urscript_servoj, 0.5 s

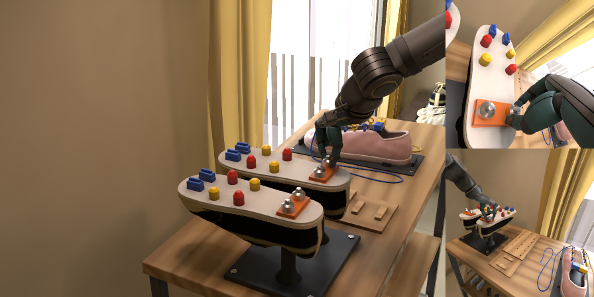R joints -6 7 11 116 -45 43 84, 480 54 181, -1 2 -100, 81 -59 -2, 7, tips 14 27 104, 12 55 105, 6 38 53. Torso joints 583. Base. Camera 168 876 612, 50 -76 -42, -85 -53 -6
servoj([-0.1112, 0.1206, 0.1985, 2.0230, -0.7928, 0.7570, 1.4650])
rq_move(234)
set_thumb([0.014, 0.027, 0.104])
set_index([0.012, 0.055, 0.105])
set_middle([0.006, 0.038, 0.053])
set_torso([0.583])
set_base([0.000, 0.000, 0.0000])

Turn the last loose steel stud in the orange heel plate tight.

servoj([-0.2594, 0.5598, 0.1150, 1.4107, -0.5556, 1.6143, 2.3380])
rq_move(255)
set_thumb([0.014, 0.039, 0.100])
set_index([0.015, 0.039, 0.100])
set_base([0.000, 0.000, 0.0002])
